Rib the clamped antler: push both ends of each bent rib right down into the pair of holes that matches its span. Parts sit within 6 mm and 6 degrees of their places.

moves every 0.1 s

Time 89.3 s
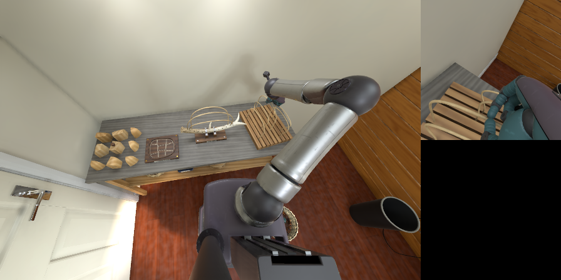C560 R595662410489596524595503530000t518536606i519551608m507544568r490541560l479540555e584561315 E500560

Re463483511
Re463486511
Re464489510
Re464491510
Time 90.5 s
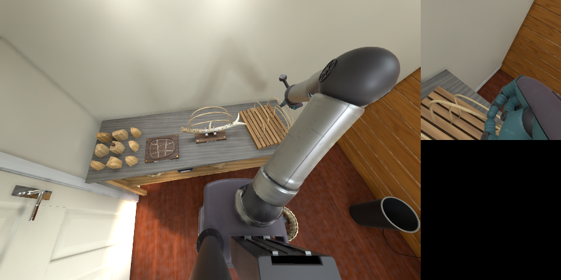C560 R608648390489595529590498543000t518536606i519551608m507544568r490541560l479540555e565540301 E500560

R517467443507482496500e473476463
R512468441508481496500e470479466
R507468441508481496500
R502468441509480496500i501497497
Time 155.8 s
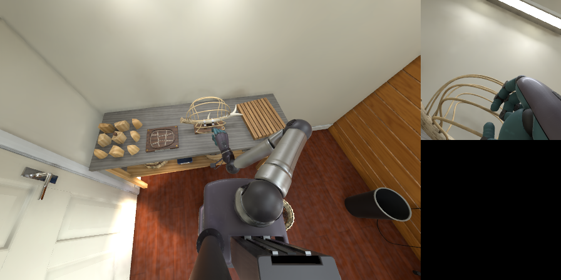C560 R504676364457541580492410542009t517530606i518564608m506543574r490541565l478540558e592623330 E500560

R502459489480500497500
R501463492481500497500
R500469494484499497500l501499501
R500480495490500498500
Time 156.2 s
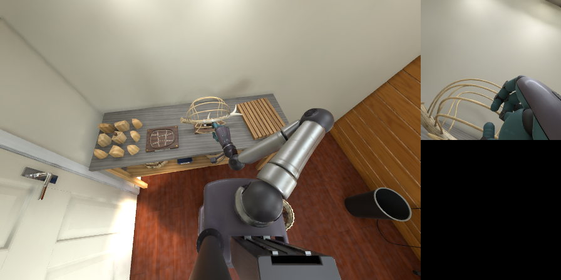C560 R504664361459559569489421561009t517530606i518564608m506543574r490540566l479539559e597603326 E500560

R500490497495500499500
hold
hold
hold
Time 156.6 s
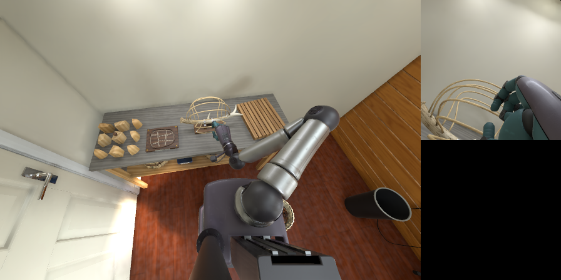C560 R504663360459561568489423563009t517530606i518564608m506543574r490540566l479539560e597598325 E500560

hold
hold
hold
hold
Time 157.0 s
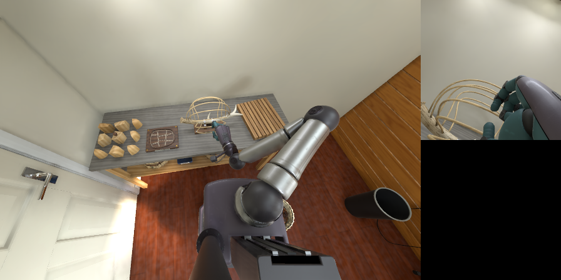C560 R504663360459561568489423563009t517530606i518564608m506543574r490540566l479539560e597598325 E500560

hold
hold
hold
hold
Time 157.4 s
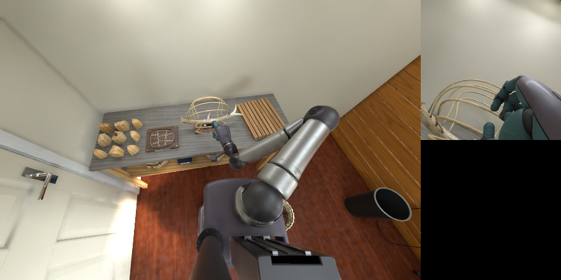C560 R504663360459561568489423563009t517530606i518564608m506543574r490540566l479539560e597598325 E500560

done
